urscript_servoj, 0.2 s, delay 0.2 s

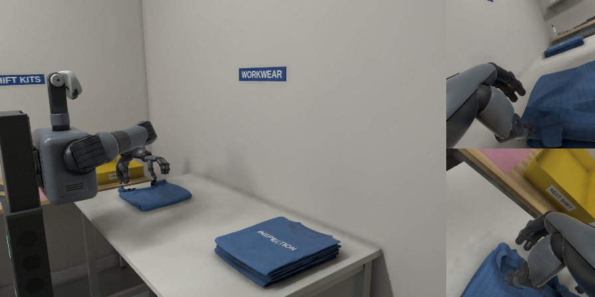R joints 103 -5 -93 55 -65 52 164, 376 313 877, 1 -26 -97, 1 97 -26, 47, tips 17 15 123, 26 78 124, 6 78 125, -15 78 121. L joints 30 70 -28 75 144 -70 -69, 570 315 877, 0 -57 -82, -44 73 -51, 47, tips 17 -15 123, 26 -79 124, 6 -78 125, -15 -79 121. Torso joints 589. Base. Camera -221 -1450 1405, 55 81 -20, 82 -57 -3
servoj([1.8039, -0.0849, -1.6229, 0.9521, -1.1419, 0.9153, 2.8538]) # right
rq_move(130) # right
set_thumb([0.017, 0.015, 0.123]) # right
set_index([0.026, 0.078, 0.124]) # right
set_middle([0.006, 0.078, 0.125]) # right
set_ring([-0.015, 0.078, 0.121]) # right
servoj([0.5259, 1.2183, -0.4881, 1.3080, 2.5100, -1.2276, -1.2116]) # left
rq_move(129) # left
set_thumb([0.017, -0.015, 0.123]) # left
set_index([0.026, -0.079, 0.124]) # left
set_middle([0.006, -0.078, 0.125]) # left
set_ring([-0.015, -0.079, 0.121]) # left
set_torso([0.589])
set_base([0.000, 0.000, 0.0000])

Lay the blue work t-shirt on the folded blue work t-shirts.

servoj([1.9046, 0.0468, -1.6293, 1.1019, -1.0365, 0.8647, 2.8623]) # right
rq_move(129) # right
set_thumb([0.017, 0.015, 0.124]) # right
set_middle([0.006, 0.079, 0.125]) # right
set_ring([-0.015, 0.079, 0.121]) # right
servoj([0.5806, 1.3270, -0.4977, 1.4684, 2.4742, -1.1647, -1.0716]) # left
set_thumb([0.017, -0.014, 0.123]) # left
set_index([0.027, -0.079, 0.124]) # left
